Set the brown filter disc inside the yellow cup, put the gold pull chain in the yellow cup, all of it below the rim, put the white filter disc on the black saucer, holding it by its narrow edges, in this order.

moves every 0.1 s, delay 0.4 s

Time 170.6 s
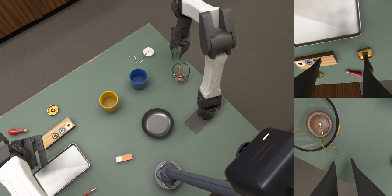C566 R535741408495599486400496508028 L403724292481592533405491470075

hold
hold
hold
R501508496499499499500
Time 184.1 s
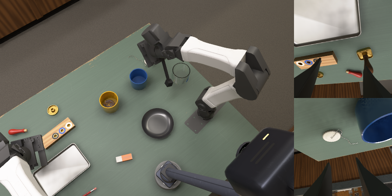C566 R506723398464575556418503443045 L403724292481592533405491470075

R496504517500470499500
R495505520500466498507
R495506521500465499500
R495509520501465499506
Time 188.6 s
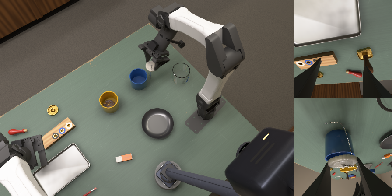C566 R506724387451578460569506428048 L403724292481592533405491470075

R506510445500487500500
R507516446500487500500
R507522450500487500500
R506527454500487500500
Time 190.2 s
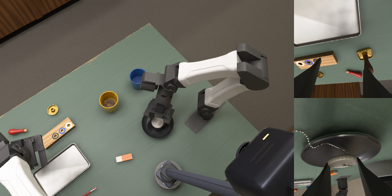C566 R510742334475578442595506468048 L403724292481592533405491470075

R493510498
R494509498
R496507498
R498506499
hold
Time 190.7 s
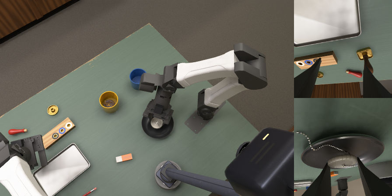C566 R509744334476578442595506469048 L403724292481592533405491470075

hold
hold
R500500501500500500512
R500497501
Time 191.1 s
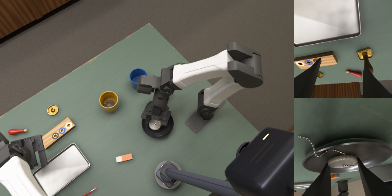C566 R508746333476577441595506470048 L403724292481592533405491470075

R500497500
R499496501
R498491502501500501500
R499484503
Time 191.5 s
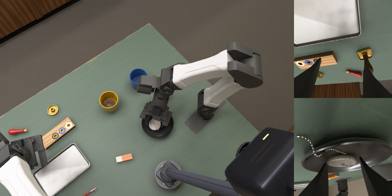C566 R508746333477577441595505470060 L403724292481592533405491470075

R501473509500500501500
R505463515499500501500
R508458524495500502500
R511457530491499503500
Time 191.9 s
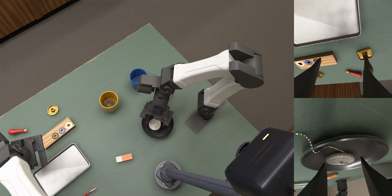C566 R508744333477577441595505470060 L403724292481592533405491470075

R513464532489501505500
R512472528490503506500
R509480521495506506500
R504486514500507505500
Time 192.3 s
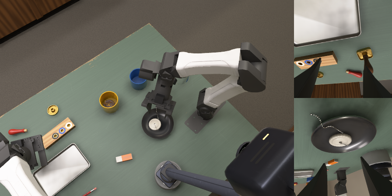C566 R510731340476575438595506470060 L403724292481592533405491470075

R501492508
R500496503
hold
hold
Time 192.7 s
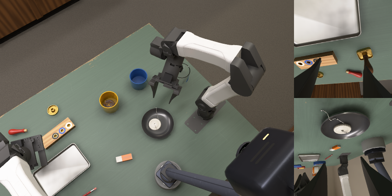C566 R515721350468566432593509465060 L403724292481592533405491470075

hold
hold
hold
hold
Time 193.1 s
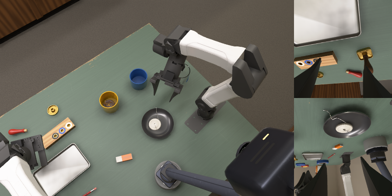C566 R515720351465567434592511462060 L403724292481592533405491470075

hold
hold
hold
hold
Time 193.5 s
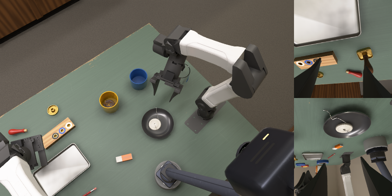C566 R515720351465567434592511462060 L403724292481592533405491470075

hold
hold
hold
hold
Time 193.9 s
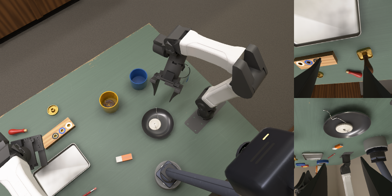C566 R515720351465567434592511462060 L403724292481592533405491470075

done
